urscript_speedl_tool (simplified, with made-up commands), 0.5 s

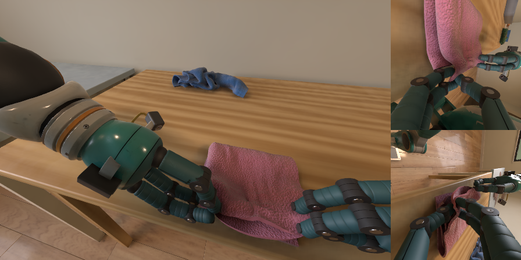R 135 179 56, -79 58 22, -56 -82 13, 0, tips 0 -9 147, 12 7 148, -12 8 148. L 14 183 76, 79 57 -21, 56 -82 -14, 0, tips 0 6 146, 12 -10 148, -12 -2 146. Base. Head 14 39. Camera 231, 0 63 78, 100 0 0

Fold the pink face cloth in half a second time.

right: speedl(in_tool([-0.013, 0.032, -0.022, 0.00, 0.00, 0.00]), a=5)
right: rq_move(255)
right: set_thumb([0.000, 0.000, 0.000])
right: set_index([0.000, 0.000, 0.000])
right: set_middle([0.000, 0.000, 0.000])
left: speedl(in_tool([0.006, 0.025, -0.034, 0.00, 0.00, 0.00]), a=5)
left: rq_move(255)
left: set_thumb([0.000, 0.000, 0.000])
left: set_index([0.000, 0.000, 0.000])
left: set_middle([0.000, 0.000, 0.000])
set_base([0.000, 0.000, 0.000])
set_head([0.00, 0.00])
